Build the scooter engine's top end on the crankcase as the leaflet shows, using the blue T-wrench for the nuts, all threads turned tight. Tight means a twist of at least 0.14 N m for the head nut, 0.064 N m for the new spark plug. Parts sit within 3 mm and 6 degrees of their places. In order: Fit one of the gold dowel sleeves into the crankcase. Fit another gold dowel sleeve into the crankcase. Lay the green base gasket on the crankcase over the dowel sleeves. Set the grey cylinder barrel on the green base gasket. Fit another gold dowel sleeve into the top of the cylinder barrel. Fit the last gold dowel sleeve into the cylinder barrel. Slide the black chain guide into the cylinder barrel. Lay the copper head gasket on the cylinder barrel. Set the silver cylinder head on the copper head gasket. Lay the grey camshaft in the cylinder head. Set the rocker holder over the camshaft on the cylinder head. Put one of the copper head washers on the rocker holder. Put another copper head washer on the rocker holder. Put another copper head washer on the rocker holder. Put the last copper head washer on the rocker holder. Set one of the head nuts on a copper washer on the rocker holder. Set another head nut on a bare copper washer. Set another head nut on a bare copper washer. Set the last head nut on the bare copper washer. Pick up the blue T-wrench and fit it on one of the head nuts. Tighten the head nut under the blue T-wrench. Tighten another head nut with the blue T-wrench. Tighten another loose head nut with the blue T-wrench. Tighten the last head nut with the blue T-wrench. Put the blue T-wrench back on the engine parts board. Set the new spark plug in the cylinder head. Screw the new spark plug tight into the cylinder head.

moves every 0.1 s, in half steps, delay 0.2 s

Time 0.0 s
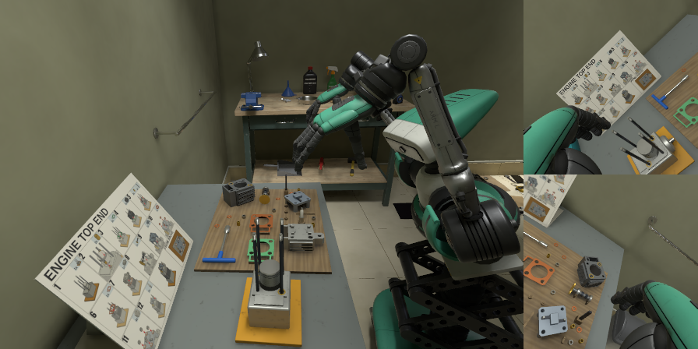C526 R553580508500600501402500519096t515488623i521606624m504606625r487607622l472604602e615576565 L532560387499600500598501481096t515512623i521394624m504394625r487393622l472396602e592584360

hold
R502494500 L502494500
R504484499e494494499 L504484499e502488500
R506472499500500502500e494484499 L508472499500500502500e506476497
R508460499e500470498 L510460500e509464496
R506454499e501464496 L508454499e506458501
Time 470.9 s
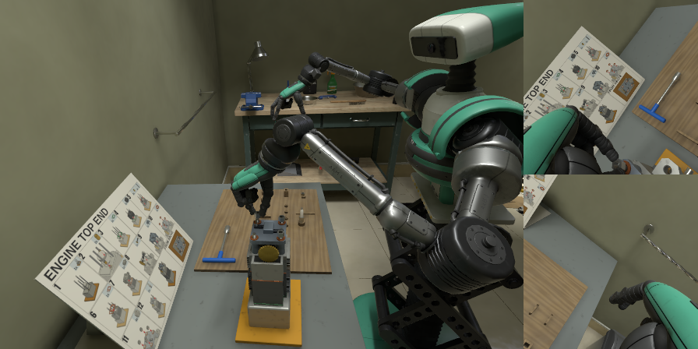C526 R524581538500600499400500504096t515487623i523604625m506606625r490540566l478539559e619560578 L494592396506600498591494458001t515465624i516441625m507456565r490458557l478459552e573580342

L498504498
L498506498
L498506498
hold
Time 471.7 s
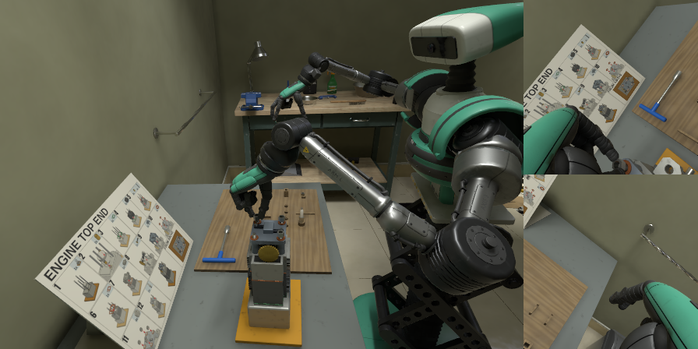C526 R524581538500600499400500504096t515487623i523604625m506606625r490540566l478539559e619560578 L493593396506600498591494458001t515465624i516441625m507456565r490458557l478459552e574581342

Lt500495498i501505498
L500502500t500498500i500502500
Lt500501500i500499500
Lt500501500i500499500
Lt500502500i500498500
Lt500502500i499497500
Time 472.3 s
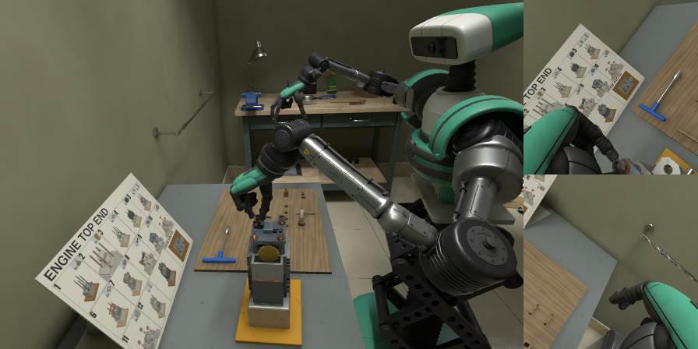C526 R524581538500600499400500504096t515487623i523604625m506606625r490540566l478539559e619560578 L493594396506600498591494458004t515466625i516440626m507456565r489458557l478459552e574581341

Lt500505500i499494500m500500501r500500501l500501501
Lt500505500m500499503r500500502l500501504
Lm500500504r501503504
Lm499501507r500502506l501501504
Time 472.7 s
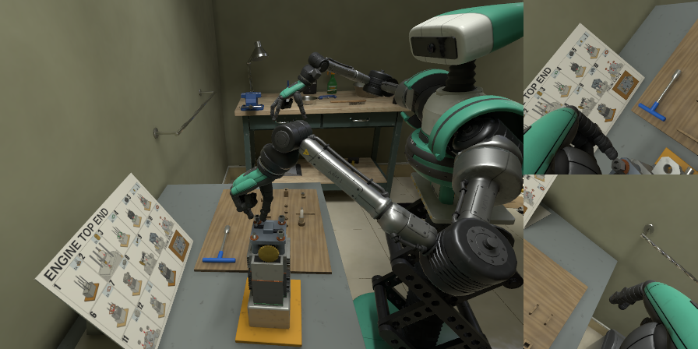C526 R524581538500600499400500504096t515487623i523604625m506606625r490540566l478539559e619560578 L493594396506600498591494458009t515470625i515436625m507456565r490458558l478459553e574581341

Lt500503500m499501506r500501506l501501504
Lr500499504
Lt500502500m500500502
hold
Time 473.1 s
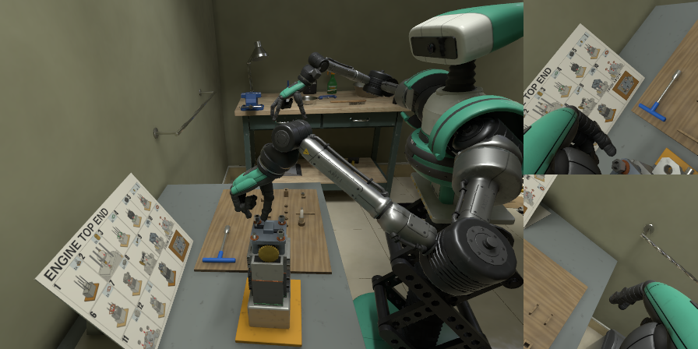C526 R524581538500600499400500504096t515487623i523604625m506606625r490540566l478539559e619559578 L493594396506600498591494458011t515471624i515433626m506457572r490461564l478461558e574581341

hold
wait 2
Le506478489
Le509458482
L500500498500500500500e509454482
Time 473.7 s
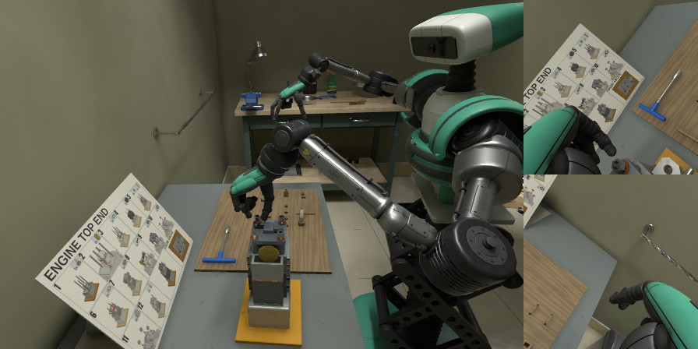C526 R524581538500600499400500504096t515487623i523604625m506606625r490540566l478539559e619560578 L493594396506600498591494458011t515471624i515433626m507457574r490460566l478461559e574579341

Le511458484
L502500498e512462486
L502500498e510466488
Le510472490
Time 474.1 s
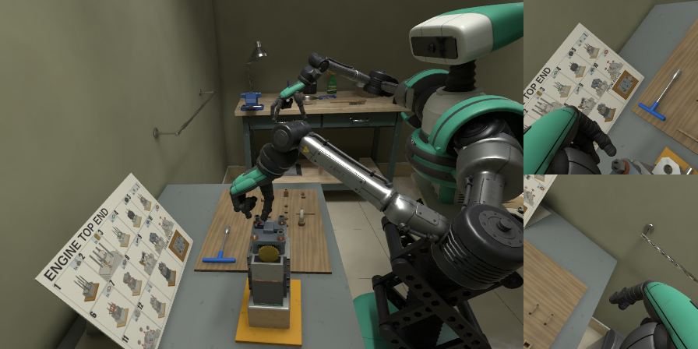C526 R524581538500600499400500504096t515487623i523604625m506606625r490540566l478539559e619559578 L493594396506600498591494458012t515471624i515433626m507457574r490460566l478461559e576570337

Le509476492
Le505474495
hold
Le504486497
